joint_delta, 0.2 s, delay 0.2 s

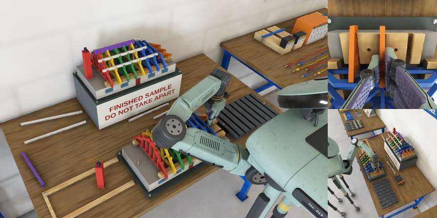R joints -56 109 73 130 64 91 14, 556 -81 114, -1 0 -100, -100 1 1, 7. Torso joints 616. Base. Camera -60 701 1062, 57 -46 -68, -58 -81 7

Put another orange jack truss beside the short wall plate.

R500495513507512492497493 B500500500
